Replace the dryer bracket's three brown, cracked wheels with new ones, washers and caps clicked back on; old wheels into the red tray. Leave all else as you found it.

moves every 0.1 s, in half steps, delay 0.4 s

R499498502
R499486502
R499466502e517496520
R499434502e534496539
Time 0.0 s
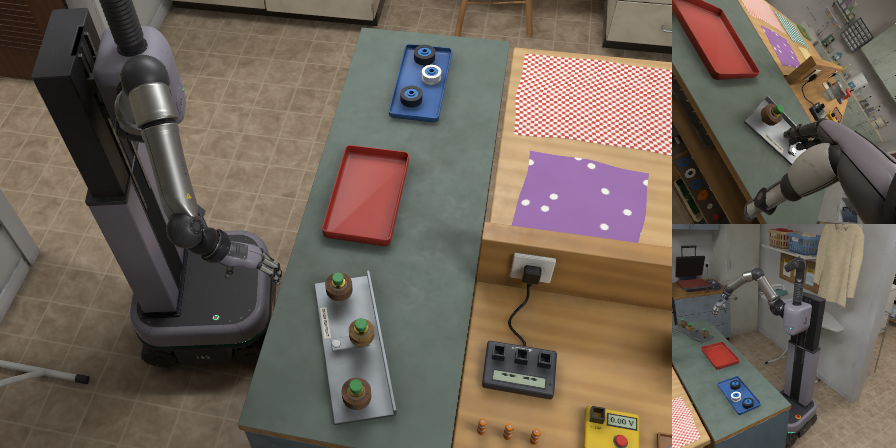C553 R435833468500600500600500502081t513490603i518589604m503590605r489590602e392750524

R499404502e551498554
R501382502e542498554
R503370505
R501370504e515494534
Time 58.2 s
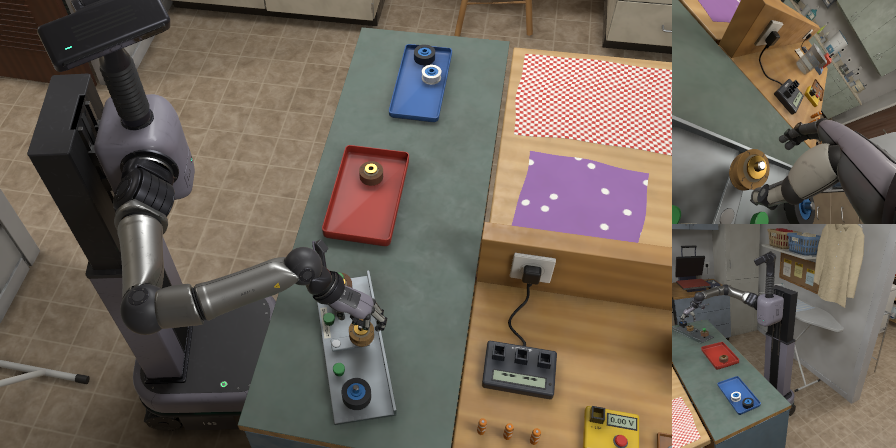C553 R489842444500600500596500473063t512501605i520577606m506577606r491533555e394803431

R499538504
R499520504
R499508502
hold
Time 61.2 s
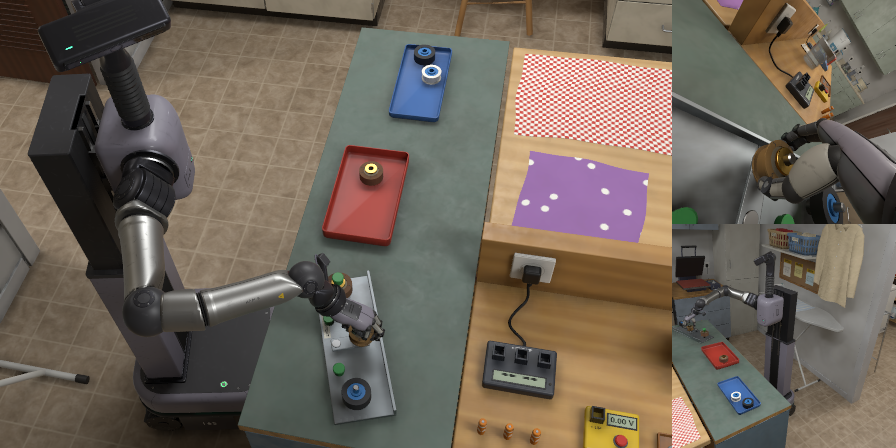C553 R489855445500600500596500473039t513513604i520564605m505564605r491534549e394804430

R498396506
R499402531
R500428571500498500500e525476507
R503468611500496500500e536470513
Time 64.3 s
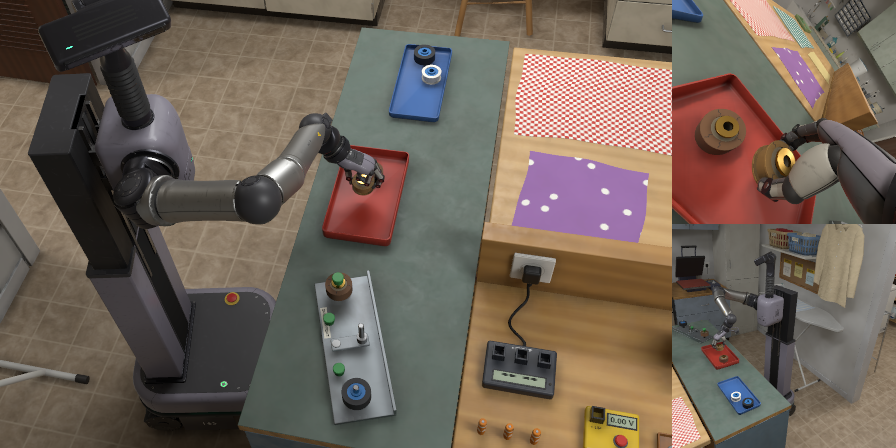C553 R491853542500600500598500482039t512512604i520563605m506564605r491536546e443786478

hold
R503510505495500496500
R506524508492500493500
R505546510490500493500
R504558507e517530522
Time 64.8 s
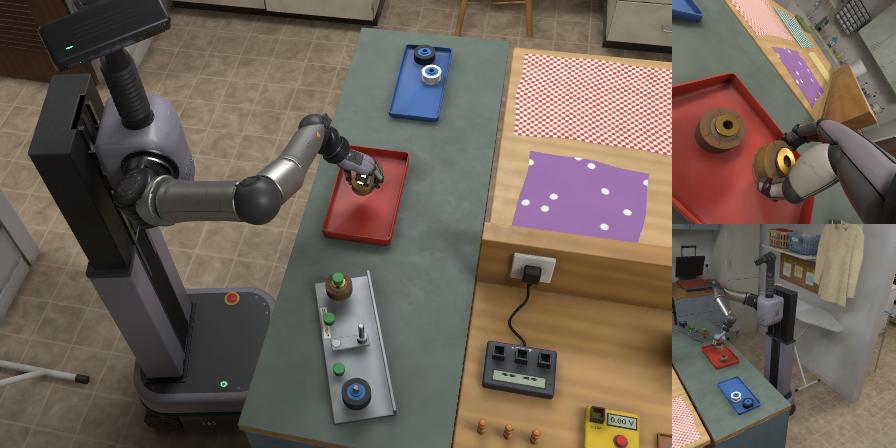C553 R491853542500600500598500482039t512512604i520563605m506564605r491536546e443786477

R501554504
R500538500t501509499i499496499m499495499
R499520502t500503500i500499500m500498500
R498508501t500499500i500501500m500501500
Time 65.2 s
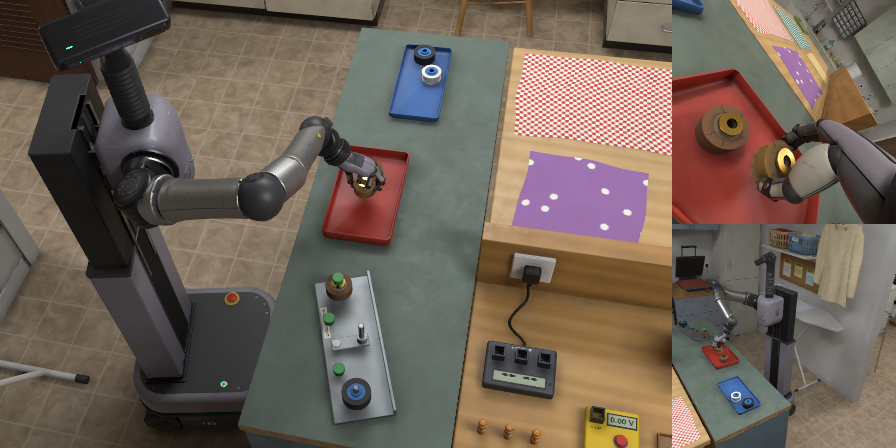C553 R492856542503600497598497482039t512512604i520563605m506564605r491536546e444787480

Rt500498500i500502500m501502500
Rt500497500i500503500m500503500
Rt500496500i500504500m500504500
Rt500492500i500509500m500509500r500499504
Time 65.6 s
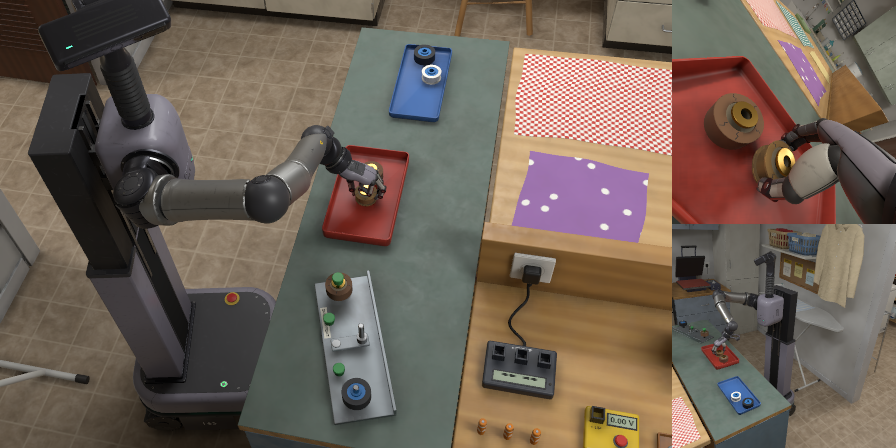C553 R492864543504600495598496482040t513511604i520564605m506564606r491536546e446791482

Rt500495500m500508500r500497505
Rr500498506
Ri500502500r500499505
Rm499501500r500500504
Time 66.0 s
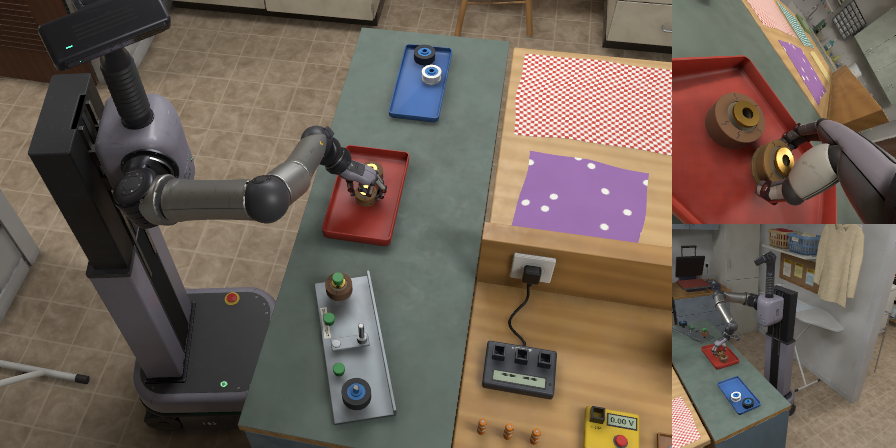C553 R492864543504600495598496482048t512508604i520568605m506568606r491536546e446791482

hold
hold
R499476502
R499454502500498500500
